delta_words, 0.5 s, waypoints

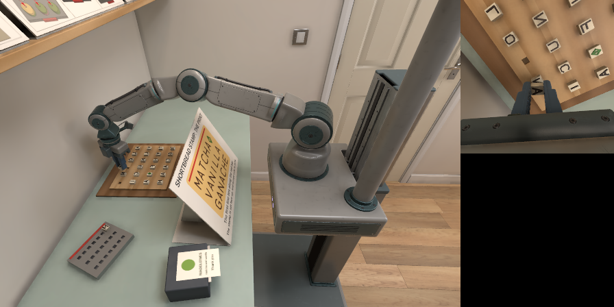R -460 639 717, -2 100 1, 89 3 -46, 19. Base. Camera 710, -2 64 77, 100 3 0

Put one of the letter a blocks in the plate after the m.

R right 7 up 11 near 99 cw 60 close 10 B500500500
